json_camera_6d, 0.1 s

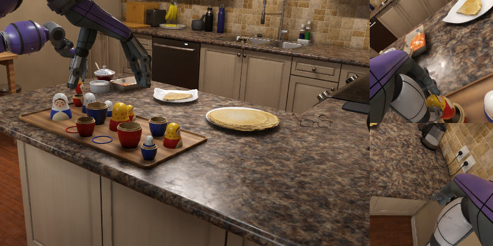R -131 -73 697, -4 94 33, 93 -8 35, 96, tips 15 -12 123, 21 106 124, 4 106 125, -13 107 122. L -434 -182 1672, -4 94 34, -51 27 -82, 16, tips 15 -29 124, 24 -59 125, 7 -60 125, -10 -43 56. Base. Camera 523, 4 -94 -33
{"right": {"position": [-0.131, -0.073, 0.697], "rotation": [-0.362, -0.322, 0.875, 0.931, -0.082, 0.355], "gripper": 0.096, "thumb": [0.015, -0.012, 0.123], "index": [0.021, 0.106, 0.124], "middle": [0.004, 0.106, 0.125], "ring": [-0.013, 0.107, 0.122]}, "left": {"position": [-0.434, -0.182, 1.672], "rotation": [0.859, 0.205, -0.469, -0.510, 0.268, -0.817], "gripper": 0.016, "thumb": [0.015, -0.029, 0.124], "index": [0.024, -0.059, 0.125], "middle": [0.007, -0.060, 0.125], "ring": [-0.010, -0.043, 0.056]}, "base": [0.000, 0.000, 0.000]}

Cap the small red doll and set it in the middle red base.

{"right": {"position": [-0.131, -0.073, 0.697], "rotation": [-0.362, -0.322, 0.875, 0.931, -0.082, 0.355], "gripper": 0.096, "thumb": [0.015, -0.012, 0.123], "index": [0.021, 0.106, 0.124], "middle": [0.004, 0.106, 0.125], "ring": [-0.013, 0.107, 0.122]}, "left": {"position": [-0.435, -0.169, 1.675], "rotation": [0.858, 0.220, -0.464, -0.511, 0.276, -0.814], "gripper": 0.000, "thumb": [0.016, -0.043, 0.120], "index": [0.023, -0.055, 0.124], "middle": [0.006, -0.050, 0.121], "ring": [-0.010, -0.042, 0.056]}, "base": [0.000, 0.000, 0.000]}
